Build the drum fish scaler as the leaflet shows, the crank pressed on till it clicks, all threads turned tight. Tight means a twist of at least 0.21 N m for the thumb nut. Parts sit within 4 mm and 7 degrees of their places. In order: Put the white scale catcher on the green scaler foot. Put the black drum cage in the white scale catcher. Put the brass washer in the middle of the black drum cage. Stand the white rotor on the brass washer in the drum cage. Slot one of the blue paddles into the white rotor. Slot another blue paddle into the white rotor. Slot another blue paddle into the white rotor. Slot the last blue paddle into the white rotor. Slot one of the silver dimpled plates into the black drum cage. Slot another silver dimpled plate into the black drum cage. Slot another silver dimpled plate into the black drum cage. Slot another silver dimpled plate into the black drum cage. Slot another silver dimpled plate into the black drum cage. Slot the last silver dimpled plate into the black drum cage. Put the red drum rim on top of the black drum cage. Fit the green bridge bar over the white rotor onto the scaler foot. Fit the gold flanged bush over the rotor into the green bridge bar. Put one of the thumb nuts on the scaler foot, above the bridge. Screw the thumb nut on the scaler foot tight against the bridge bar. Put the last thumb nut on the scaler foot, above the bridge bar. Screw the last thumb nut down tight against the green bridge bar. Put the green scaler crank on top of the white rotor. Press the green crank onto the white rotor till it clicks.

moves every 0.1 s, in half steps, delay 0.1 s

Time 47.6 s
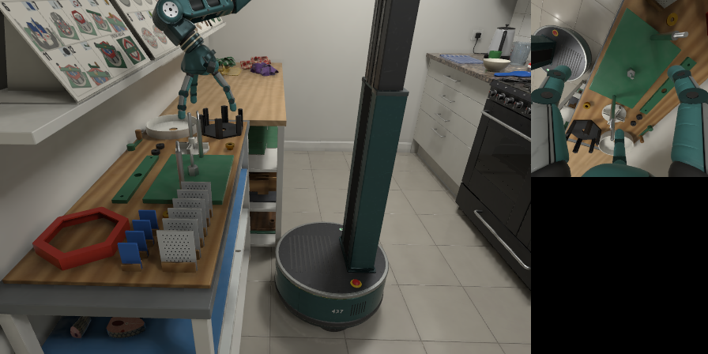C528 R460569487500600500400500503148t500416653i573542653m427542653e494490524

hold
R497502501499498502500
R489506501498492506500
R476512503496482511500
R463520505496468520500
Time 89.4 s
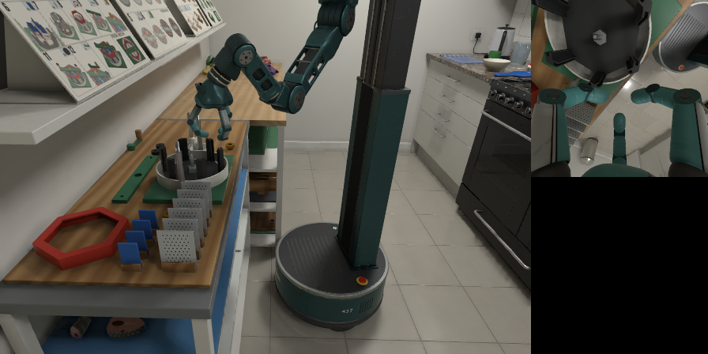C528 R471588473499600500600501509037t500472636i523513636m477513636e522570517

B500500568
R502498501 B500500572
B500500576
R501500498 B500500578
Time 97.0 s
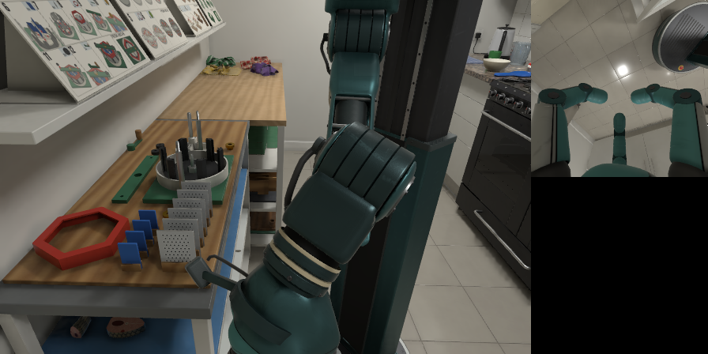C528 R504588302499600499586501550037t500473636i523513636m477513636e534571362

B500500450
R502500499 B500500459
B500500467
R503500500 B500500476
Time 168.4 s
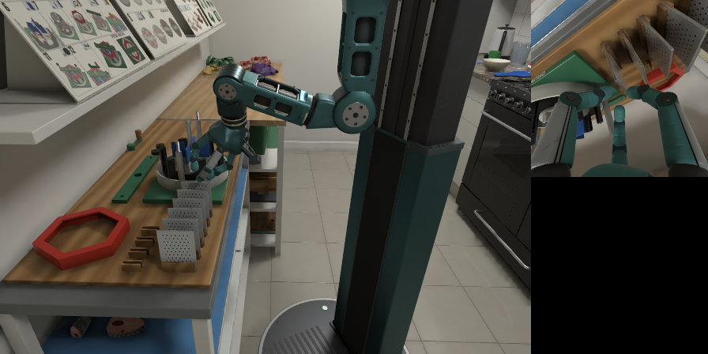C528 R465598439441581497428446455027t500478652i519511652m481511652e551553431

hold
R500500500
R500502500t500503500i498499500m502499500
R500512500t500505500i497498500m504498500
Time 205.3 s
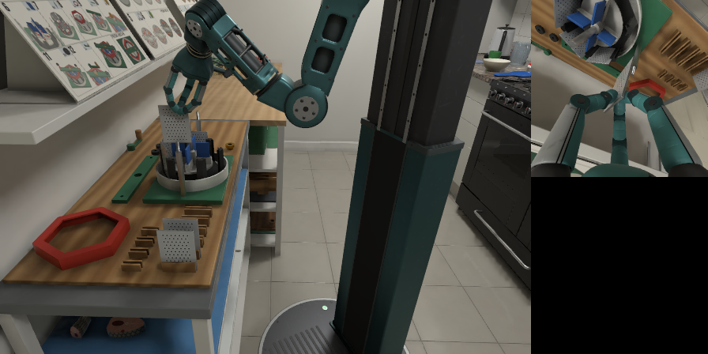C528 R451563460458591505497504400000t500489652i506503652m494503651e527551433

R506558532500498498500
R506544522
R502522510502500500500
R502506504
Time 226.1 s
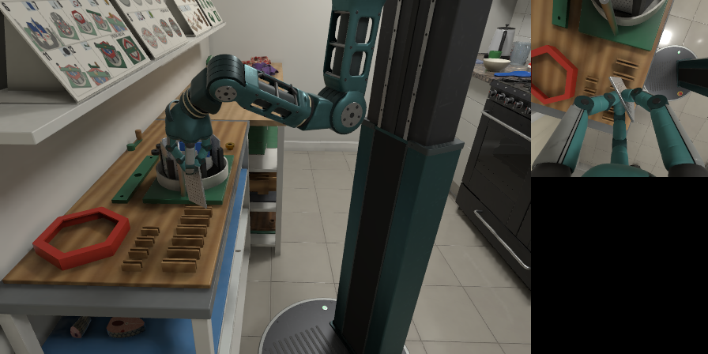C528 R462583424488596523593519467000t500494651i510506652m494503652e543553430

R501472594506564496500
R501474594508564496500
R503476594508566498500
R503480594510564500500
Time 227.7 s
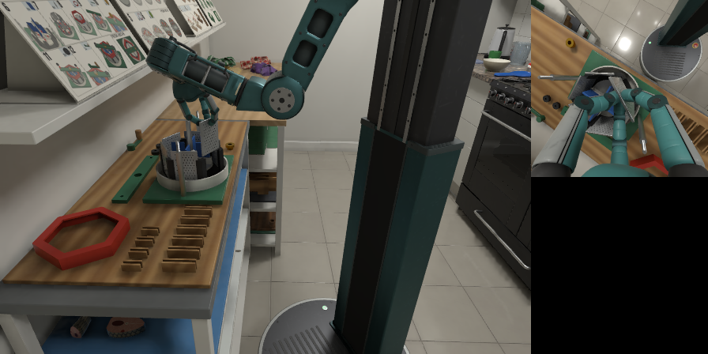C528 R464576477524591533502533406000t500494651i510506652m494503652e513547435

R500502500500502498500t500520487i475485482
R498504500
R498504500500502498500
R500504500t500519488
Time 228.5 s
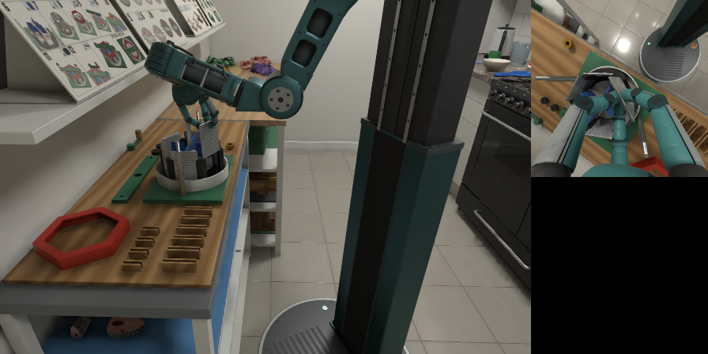C528 R464578477526591532502533406000t500494651i510506652m494503652e513546435

hold
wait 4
R502498500
hold
hold
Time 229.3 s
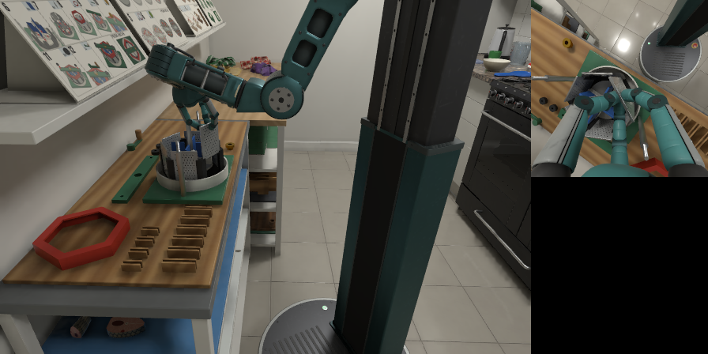C528 R464579477526591532502533406000t500494651i510506652m494503652e513546435

hold
R500502500
R500504500
R500514500
R500524500
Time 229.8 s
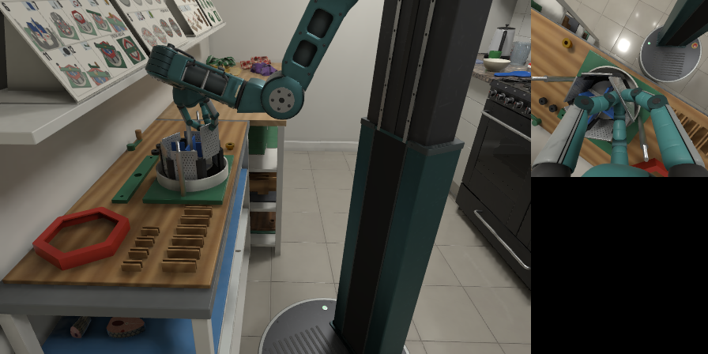C528 R464580477526591532502533406000t500494651i510506652m494503652e513547435

R502532500
R502534500
R500538500
R500538500
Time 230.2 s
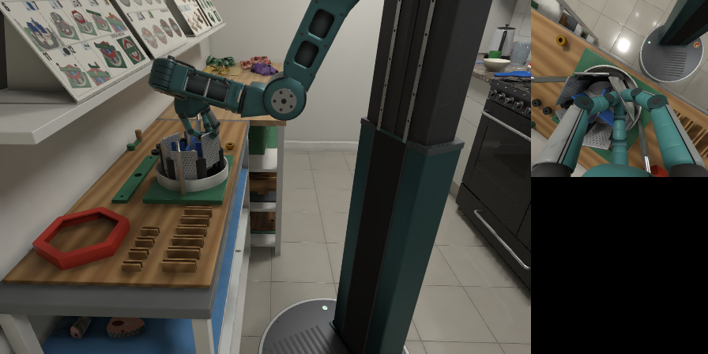C528 R464588478526591533502533406000t500494651i510506652m494503652e515547435

R500538500
R500538500
R500528500
R500516500
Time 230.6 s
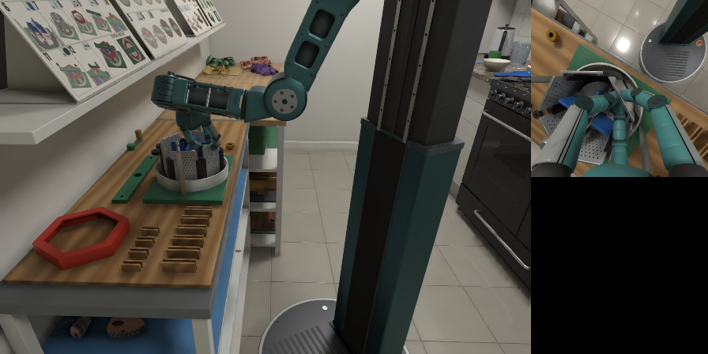C528 R464595478526591532502533406000t500494651i510506652m494503652e515547435

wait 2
Rt500515491i480489487m519489486
Rt500505497i493496496m507496496
Rt500499500i501500500m499500500
R500502500t500499500
Rt500498500i501501500m499501500
Rt500498500i501501500m498501500
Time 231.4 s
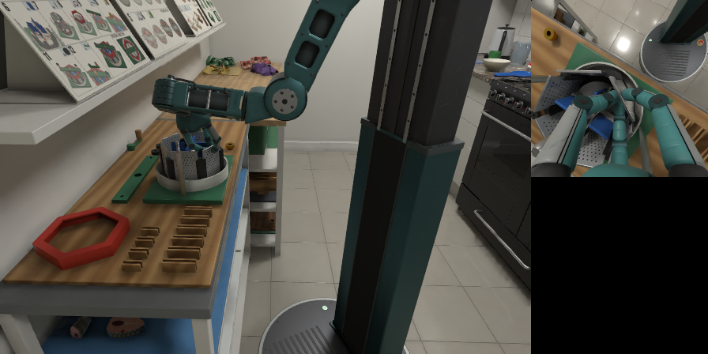C528 R464596478526591533502533406004t500492652i512507653m493504652e515547435

Rt500493500i504502500m494503500
R500496500t500490500i507504499m490506500
R500478500i505503499
R498462498i502501500m495503501
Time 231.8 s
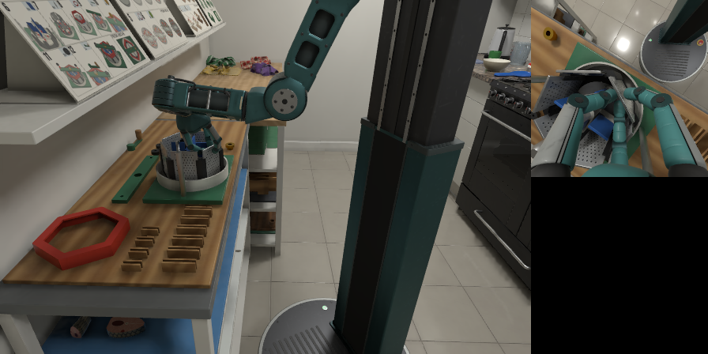C528 R464596478526591532502533406014t500485652i515509652m488507652e515547435

R490456496498496502500t500499501i499499501m499501501
R476460492498492506500
R464474486498488508500
R454484481498484510500
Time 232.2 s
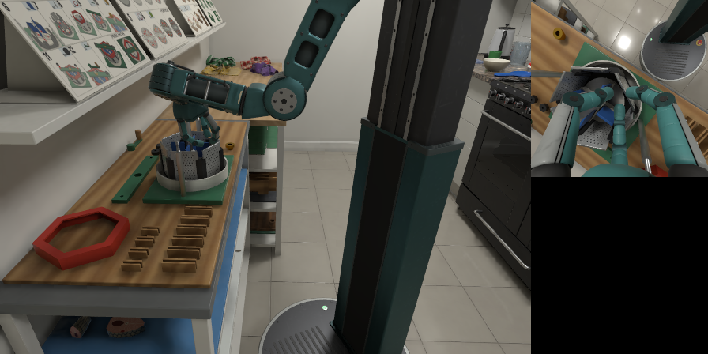C528 R462588477523592532504532405022t500481653i517510653m483510653e514547434

R448490479496482512500
R448490481496480512500
R446492481498480512500
R442492477498480514500
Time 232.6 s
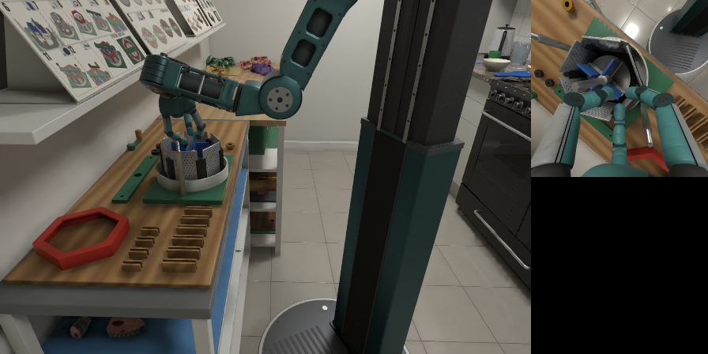C528 R449585472510594533515531406021t500481653i516509653m483510653e511546433

R440496473496478516500
R440498469496476516500
R452500469498480512500
R464504470500484510500
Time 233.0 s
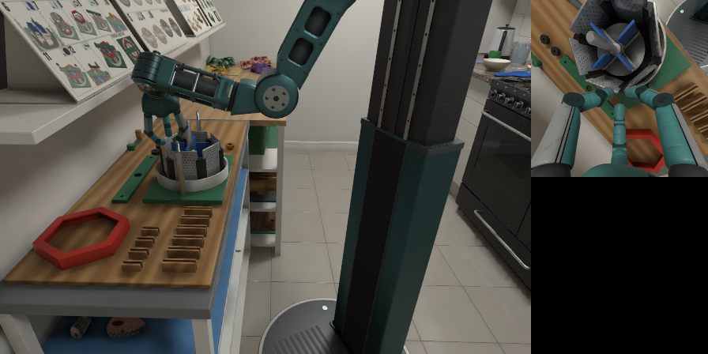C528 R437584467496595531525531408021t500481653i516509653m483510653e509545432

R472508472500486510500
R476510472498486510500
R476510466498486510500
R476512462498486508500
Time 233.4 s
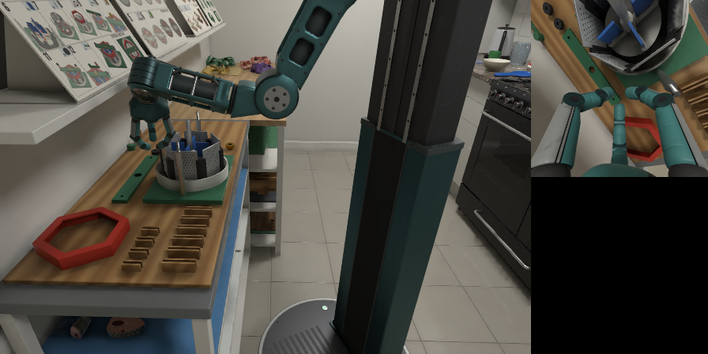C528 R430585461486594530533533412021t500481653i516509653m483510653e509545430

R480512462498488508500
R482510464498490506500
R490506478
R496502494500496502500
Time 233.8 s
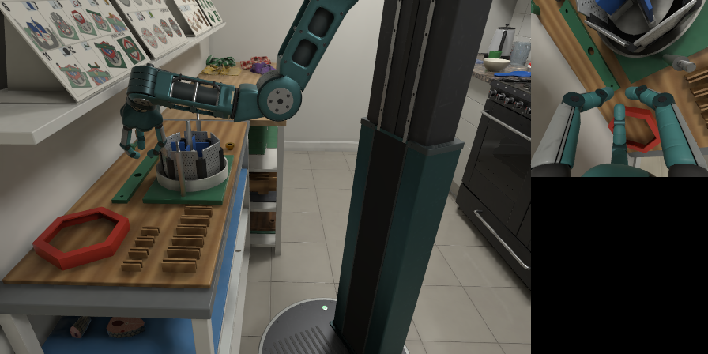C528 R425588452478594527539534415021t500481653i516509653m483510653e510545428

R500500500
hold
hold
R500508500e498508500
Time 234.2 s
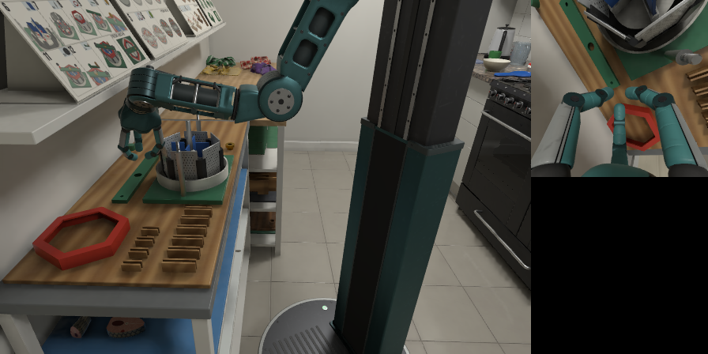C528 R424588452477594527541534415021t500481653i516509653m483510653e510545427

R500522500e498522500
R500538500e498536500
R500550500e498542500
R500552500e498542500
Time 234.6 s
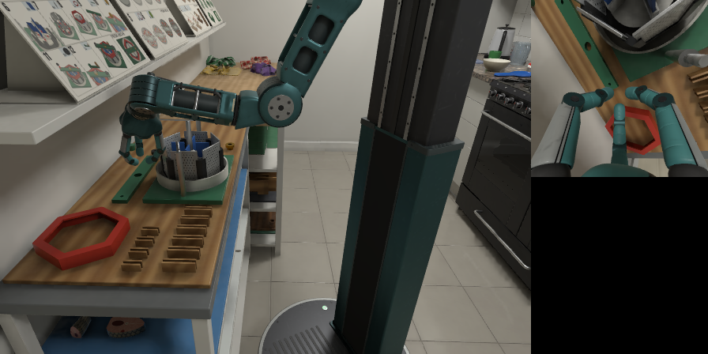C528 R425593451477594527541534415021t500481653i516509653m483510653e510550428

R500544500e498540500
R500540500e498540500
R500540500e498540500
R500540500e498540500
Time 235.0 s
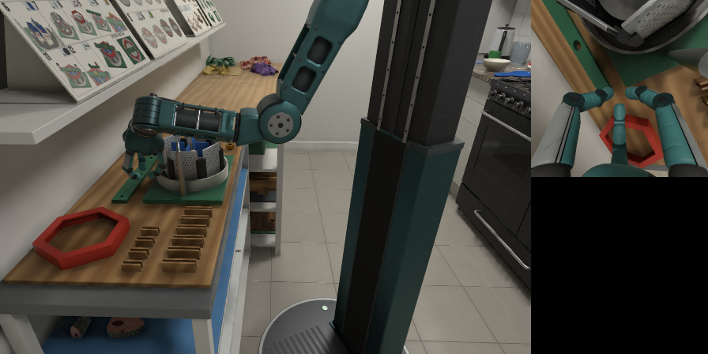C528 R424604452477594527541534415021t500481653i516509653m483510653e510561428

R500538500e498540500
R500536500e498540500
R500526500e498540500
hold
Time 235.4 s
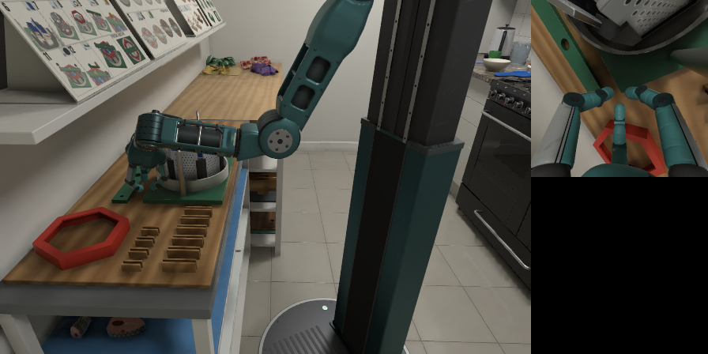C528 R424612452477594527541534415021t500481653i516509653m483510653e510567428

hold
hold
hold
hold
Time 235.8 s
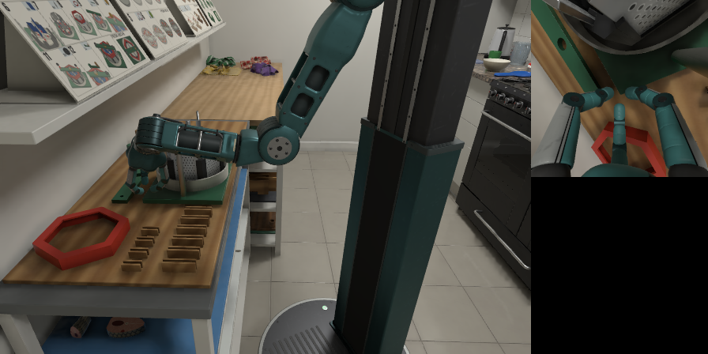C528 R424613452477594527540534415021t500481653i516509653m483510653e510570427

R490500484498494500500t500497500i502501500m498501500
R478498466496488500500t500492500i507504500m493504500
R465496448494482500500t500487500i512507500m489507500
R459494437494476500500t500484500i515509500m485509500
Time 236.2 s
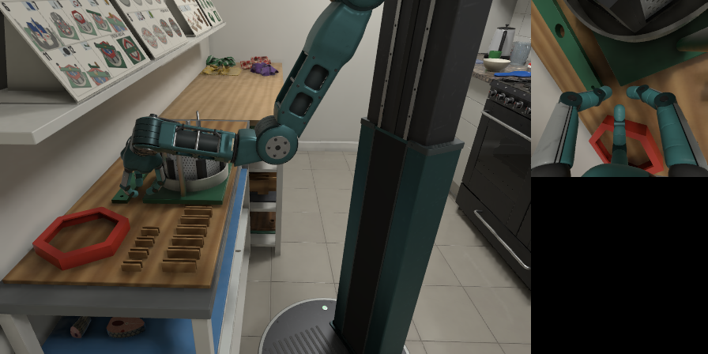C528 R421612447476594524545533417030t500476653i520511653m480512653e509569427

R453490425494470498500t500482500i516509500m484509500
R449490421494468496500t500482500i516509500m484509500
R447492419496466496500t500482500i516509500m484509500
R451496421496466496500t500482499i517510499m483510499
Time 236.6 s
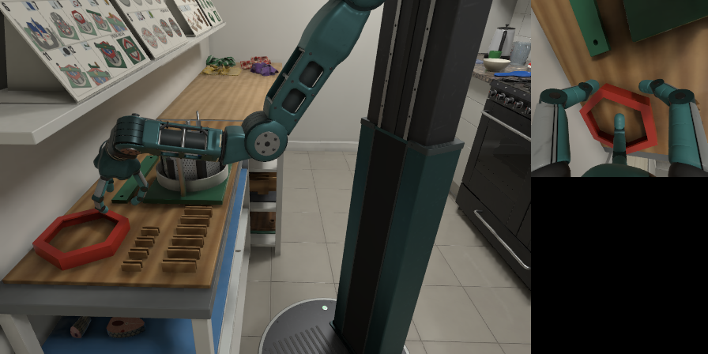C528 R411611430473595514563528428073t500454653i538522653m462522653e503566423

R457500427496470496500t500485499i514508499m486508499
R461504435496472498500
R469506450498478498500t500496500
R478506462498484500500i502501500m498501500
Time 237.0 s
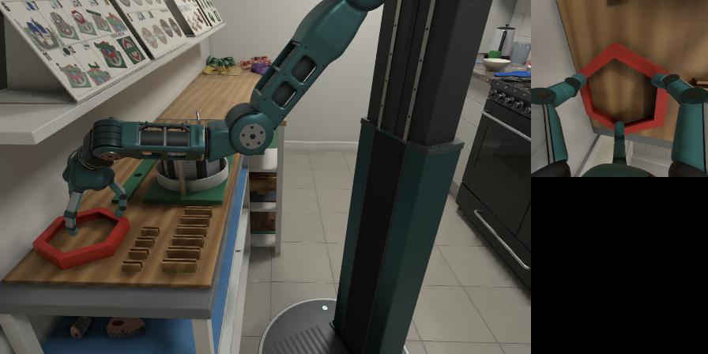C528 R401611415474596506578525443108t500437652i553531652m447531652e495560418

R488504480498490500500
R496500494
hold
hold
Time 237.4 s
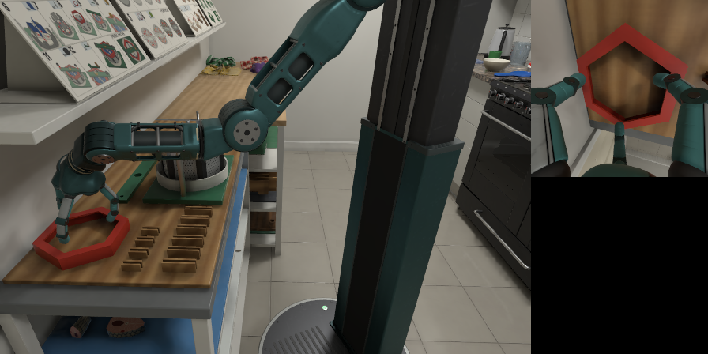C528 R399612411474597504582524448110t500437652i555532652m445532652e492557417

hold
hold
R500502500
R500502502
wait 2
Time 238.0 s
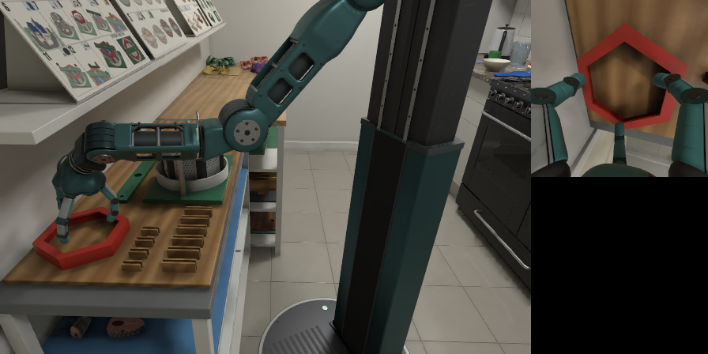C528 R399612411474596504582524448110t500437652i555532652m445532652e492557417

hold
R498516498500500488500
R496532496500500476500
R492536498500500474500
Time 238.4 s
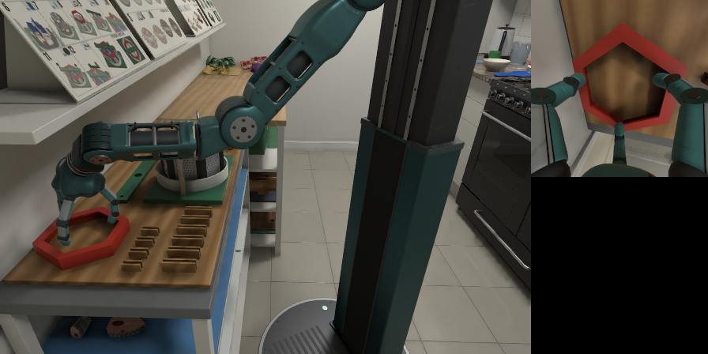C528 R399614411480598504583519448110t500437652i555532652m445532652e490556416

R494534500500500478500
R498520500498500484500
R502508500
hold
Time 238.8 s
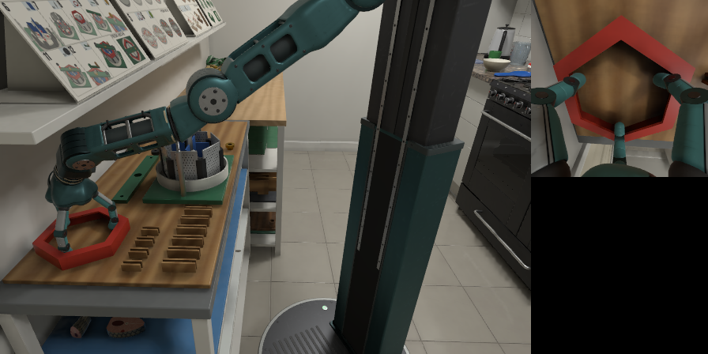C528 R398620411494600503585507448110t500437652i555532652m445532652e478542414

R502500500
Rt500501500
Rt500495500i504503500m495503500
Rt500489500i509505500m491505500
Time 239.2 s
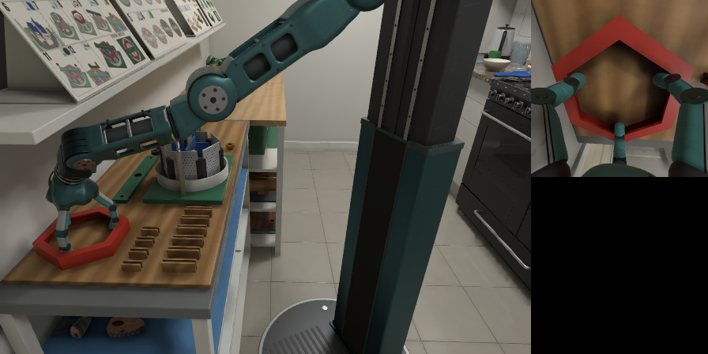C528 R399620411494600503585507448110t500437652i555532652m445532652e477541414

Rt500487500i511506500m489506500
Rt500490500i510506500m489506500
Rt500488499i511506499m488507499
Rt500487497i512507497m487508497
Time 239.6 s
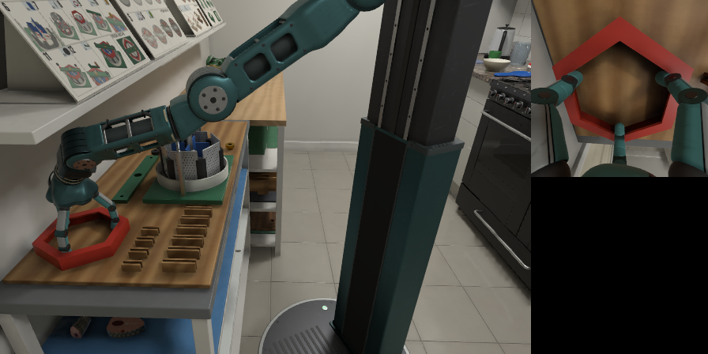C528 R399620411494600503585507448119t500432654i559534655m441534655e477541414

Rt500486497i513508496m486508496
Rt500484496i515509496m485509495
R500496504500502502500t500483495i516509495m483510494
R502486508502502504500t500480494i518510494m482510493
R508480518502504508500t500479494i519511493m481511493
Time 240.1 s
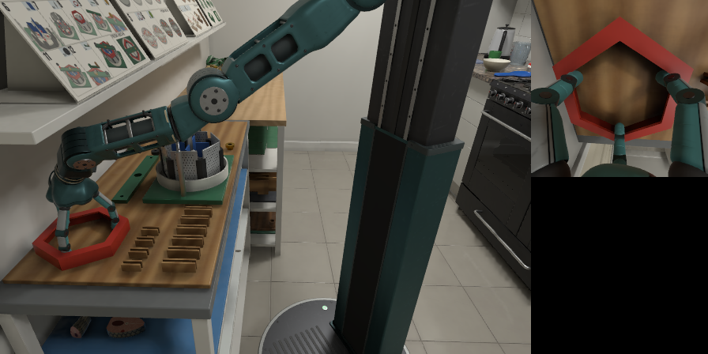C528 R399620411493600503585508447120t500432654i559534655m441534655e479543415

R516478524500506512500t500478494i520512492m479512492
R528474534500506514500i521512491m478513491
R539466541502508518500t500477493i523513490m477513490
R547456549500512520500t500476493i524514489m476514489
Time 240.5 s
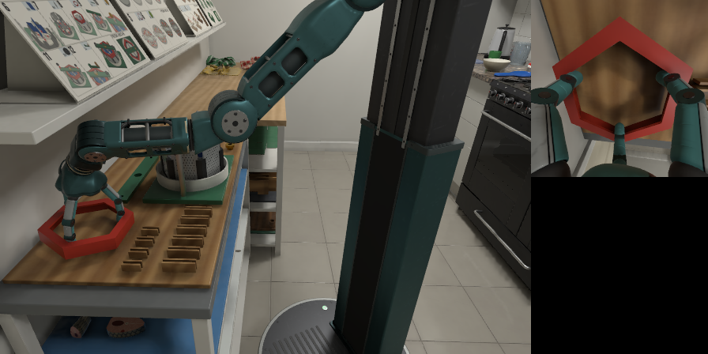C528 R402615416485599505582515444120t500432654i559534655m441534655e489555418

R549446555498512520500t500476492i525515488m474515488
R547436563498514520500t500475492i526515487m473516487
R543430569498516520500i528516487m472516487
R537428572496516520500t500474492i529517487m470517486
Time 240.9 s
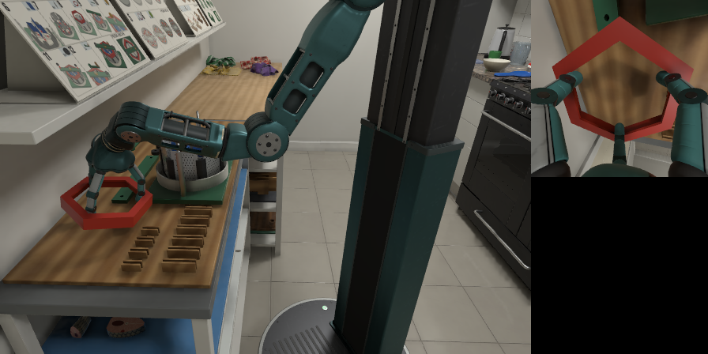C528 R412604428471595506573526437120t500432653i559534654m441534655e505567424

R535428574496516518500i531518486m469518485
R531432570496516516500i532519485m468519484
R525440564494514512500t500473491i533519484m466519483
R517450558496512510500i535520483m465520482
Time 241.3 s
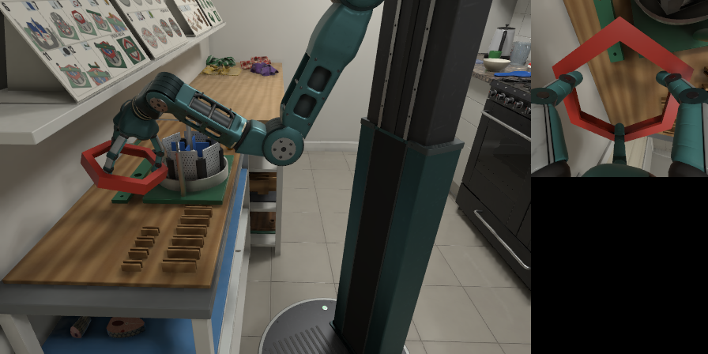C528 R420589444459591507561534428120t500432653i559534654m441534654e513571429

R513460552496510508500i536521482m464521481
R509466552496510506500t500472491i537521481m463521480
R507470554496508506500i538522480m462522479
R507474558496508506500i539523479m461523478
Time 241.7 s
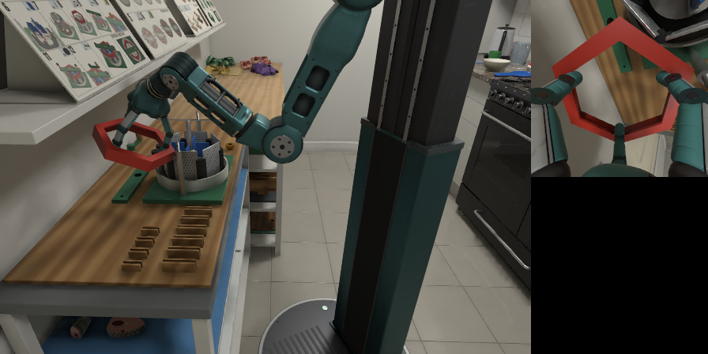C528 R423579457453588507552534422120t500432653i559534654m441534654e513571435

R505478560496508506500i540523478m460523477
R501482566496508504500i541524477m459524476
R499488570496508504500i542524476
R497494574496508504500m458524476
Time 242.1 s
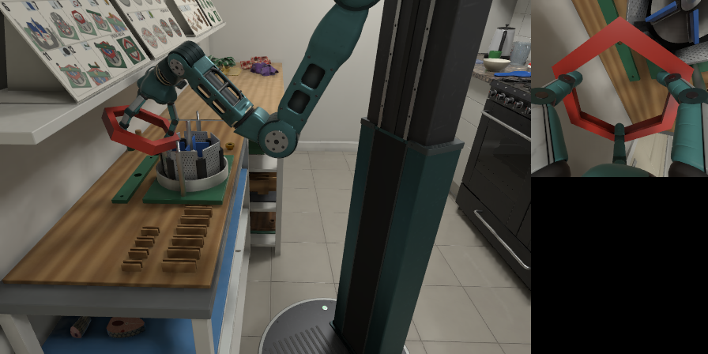C528 R423575469450586507547534418120t500432653i560534654m441534654e512570439

R497498574496506504500i542524475m458524475
R499498570496506502500
R503498564496506498500
R507496558496504496500
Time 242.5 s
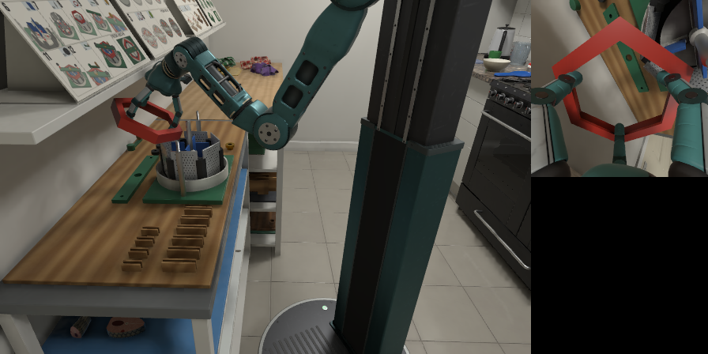C528 R423574484449586507542532415121t500432653i560534655m441534654e510568446

R511494554496502494500
R515490550496502494500
R519486544496504492500
R520484538496504490500
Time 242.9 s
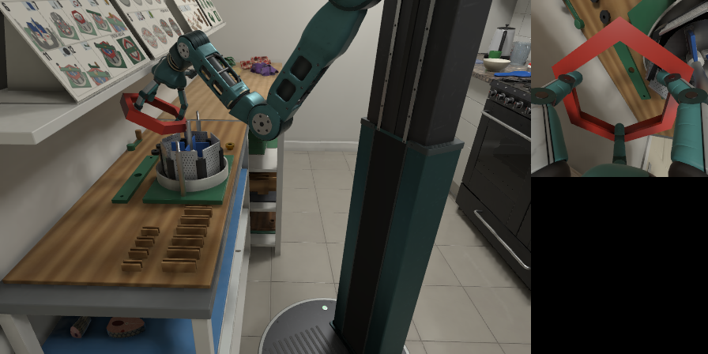C528 R425573496452588505541527413121t500432653i560535655m441534654e507565452

R520482530496502488500
R520482522496500488500
R520482518496500486500
R520482510496502484500
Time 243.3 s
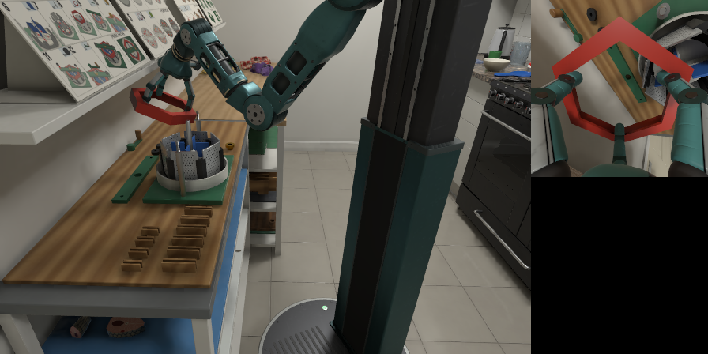C528 R429570503460592502542521412121t500432653i560535655m441534654e503562458

R524482502496502484500
R526488492498500484500
R526496486500500482500
R524506478502500482500
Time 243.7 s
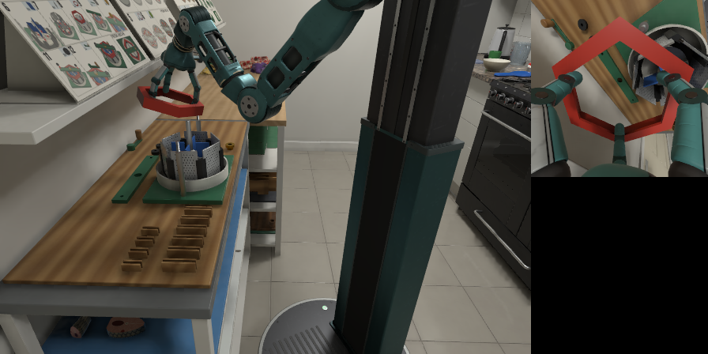C528 R435567504471596500543513411121t500432653i560535655m441534654e500558461

R524516472502498484500
R528530466502498484500
R529542462504500484500
R529554456506500484500
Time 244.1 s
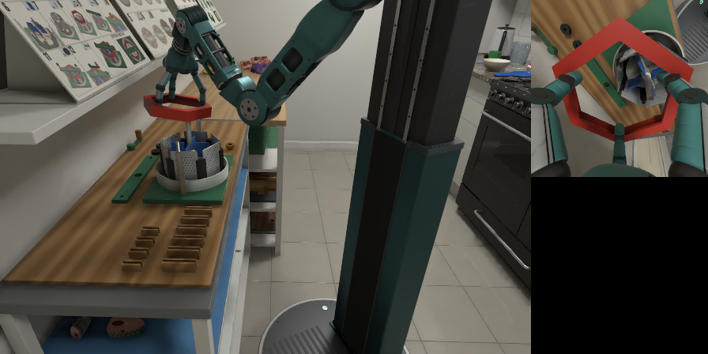C528 R440570498483599501545509411121t500432653i560535655m441534654e500560457

R529562454506498484500
R525558462504498486500
R520546474504498490500
R512530484502498494500
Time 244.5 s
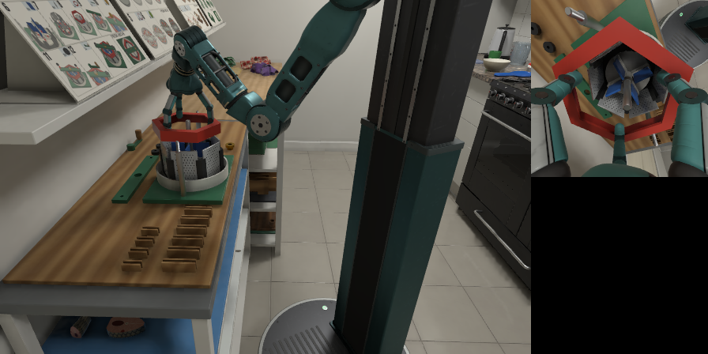C528 R447583489494600505547507412121t500432653i560535655m441534654e506566449

R504512494500500498500
hold
hold
hold
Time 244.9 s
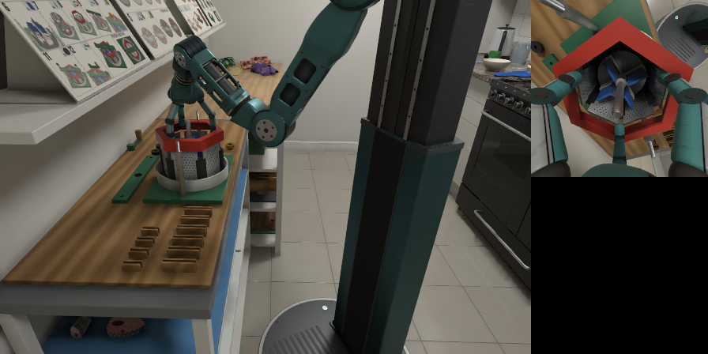C528 R448587487497600506547507412121t500432653i560535655m441534654e509568447

hold
hold
R502498498
hold
hold
R500498500t500471491
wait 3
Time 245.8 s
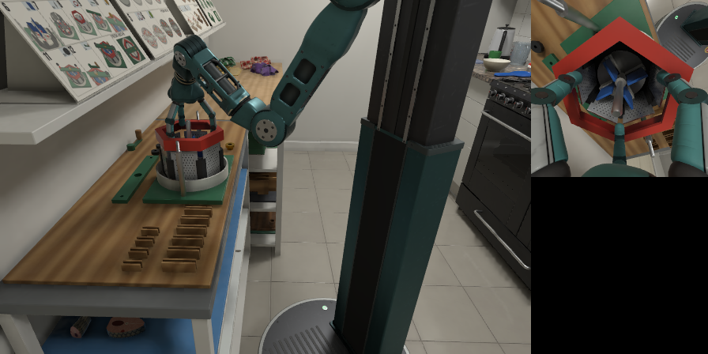C528 R449586487497600506547507412121t500432652i560535655m441534654e509568447

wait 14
Rt500471490
hold
hold
R500502500
R500504502t500471492
hold
R500502500t500472492
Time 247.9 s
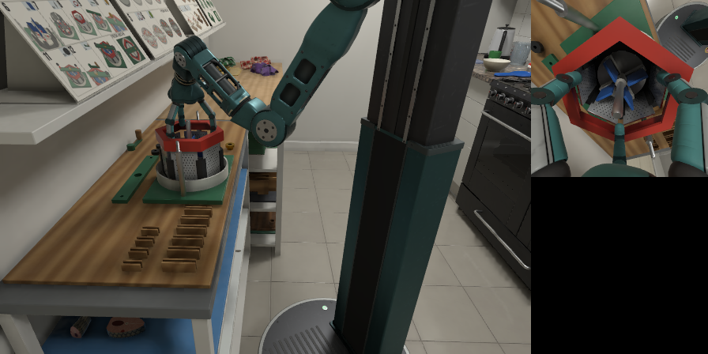C528 R448587487497600506547507412121t500432652i560535655m441534654e509568447

R500504500t500472492
R500508500
R500510500t500473492
R500514500
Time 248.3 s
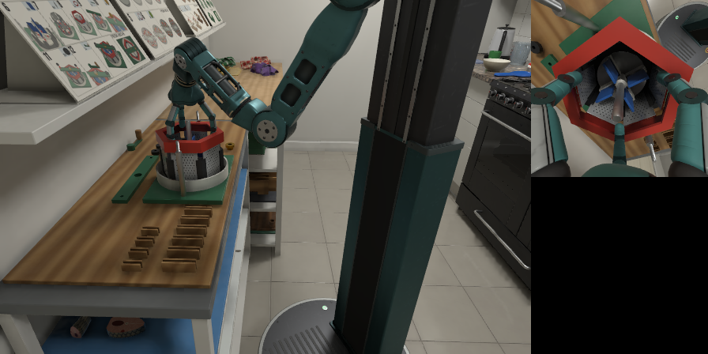C528 R448588487497600506547507412121t500432653i560535655m441534654e509568447

R500520498
R500524498
R500520500
R502514500
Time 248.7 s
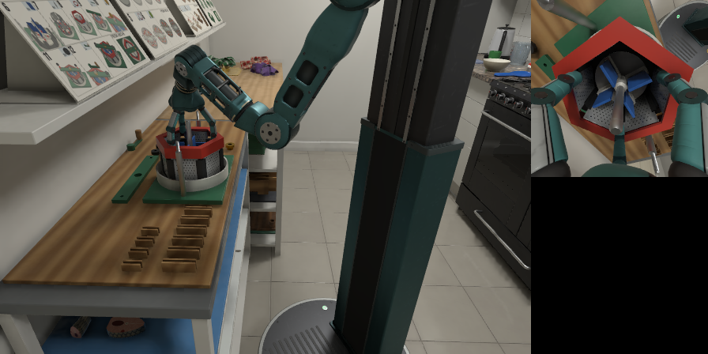C528 R448593487497600506547507412121t500432652i560535655m441534654e511569446

hold
R500502500
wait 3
Rt500474492
hold
Rt500474493
hold
